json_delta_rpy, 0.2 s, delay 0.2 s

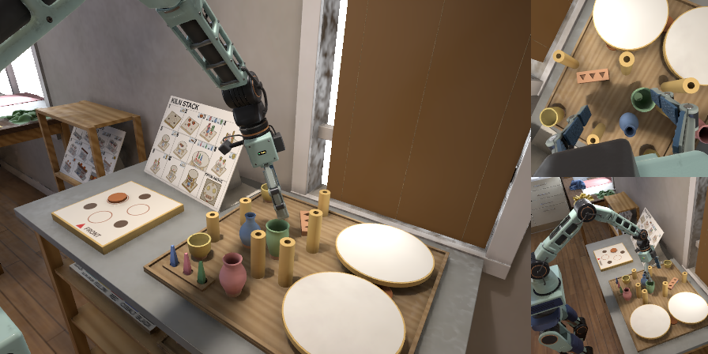R 652 -21 132, 20 -25 -95, -75 -66 2, 125. Base. Camera 55 -403 539, 73 52 -44, 59 -81 2

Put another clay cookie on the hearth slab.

{"arm": {"position": {"x": 11.8, "y": -42.6, "z": -2.7}, "rotation": {"roll": -0.1, "pitch": -0.3, "yaw": -3.3}}}
